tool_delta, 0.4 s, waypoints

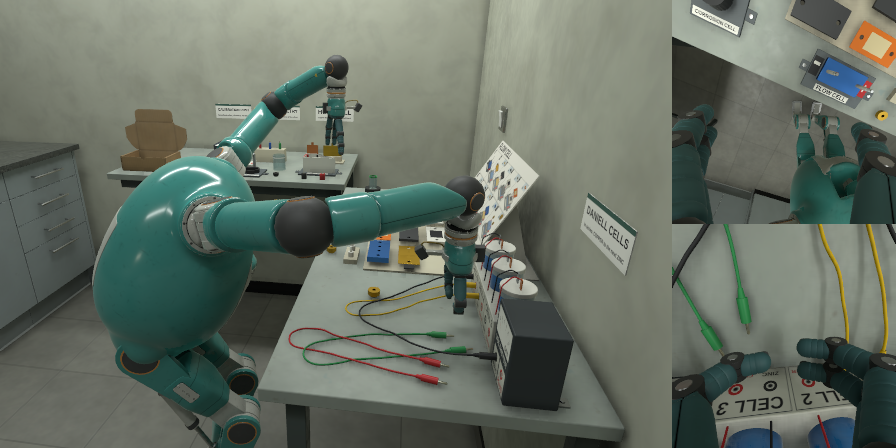R 242 478 782, 6 99 9, 13 -10 99, 22, tips 0 -20 129, 12 19 130, -12 19 131. L 1 293 1432, -1 100 0, 22 0 -98, 126, tips 0 75 145, 12 -74 147, -12 -74 147. Base. Camera 535, 0 37 93, 100 0 0

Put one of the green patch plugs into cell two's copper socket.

R520457498510499501500t500499500i500500500m500500500 L500500500 B500500500
